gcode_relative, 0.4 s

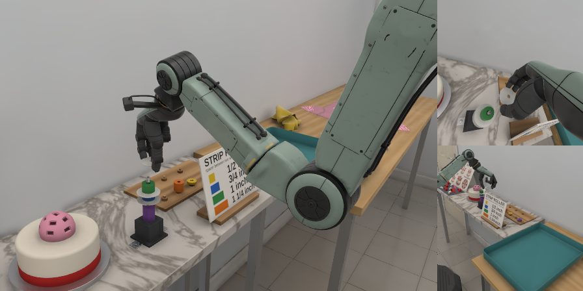R 594 132 183, 2 0 -100, 98 -18 2, 47, tips 20 23 148, 30 89 150, 8 89 150, -14 51 68. Base. Camera -165 511 552, 74 -56 -36, -59 -81 5

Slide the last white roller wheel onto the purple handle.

G91 G1 X-38.7 Y28.0 Z2.7 A0.0 B0.3 C0.4 S32.4
